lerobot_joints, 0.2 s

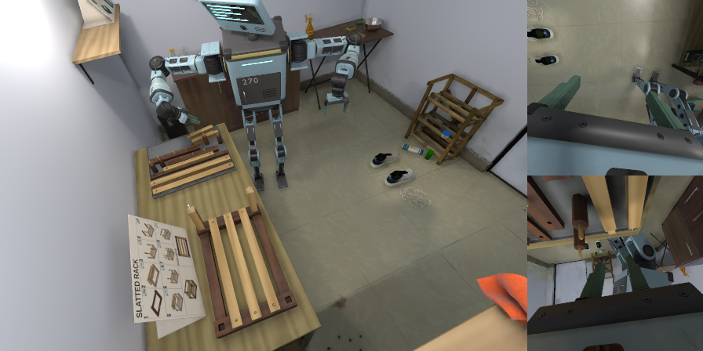R joints 103 107 -109 116 124 -85 67, 191 -419 165, -29 64 -71, -91 -42 -1, 36. L joints 115 101 -116 134 -103 79 -145, 261 435 135, 0 0 -100, 0 -100 0, 110. Torso joints 484. Base. Camera 1467 -46 1084, -64 0 -77, 11 99 -9
{"right_j1.pos": 102.5, "right_j2.pos": 106.7, "right_j3.pos": -108.6, "right_j4.pos": 116.5, "right_j5.pos": 124.3, "right_j6.pos": -85.1, "right_j7.pos": 66.7, "right_grip.pos": 33, "left_j1.pos": 115.5, "left_j2.pos": 101.0, "left_j3.pos": -116.4, "left_j4.pos": 134.2, "left_j5.pos": -102.9, "left_j6.pos": 79.4, "left_j7.pos": -145.2, "left_grip.pos": 100, "t1.pos": 484.1, "forward.pos": 0.0, "left.pos": 0.0, "turn_left.pos": 0.0}

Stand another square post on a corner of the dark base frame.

{"right_j1.pos": 100.3, "right_j2.pos": 103.4, "right_j3.pos": -112.3, "right_j4.pos": 112.5, "right_j5.pos": 124.0, "right_j6.pos": -80.8, "right_j7.pos": 62.4, "right_grip.pos": 38, "left_j1.pos": 115.5, "left_j2.pos": 100.8, "left_j3.pos": -116.5, "left_j4.pos": 134.2, "left_j5.pos": -102.8, "left_j6.pos": 79.4, "left_j7.pos": -145.1, "left_grip.pos": 100, "t1.pos": 484.0, "forward.pos": -0.2, "left.pos": -0.1, "turn_left.pos": 0.0}
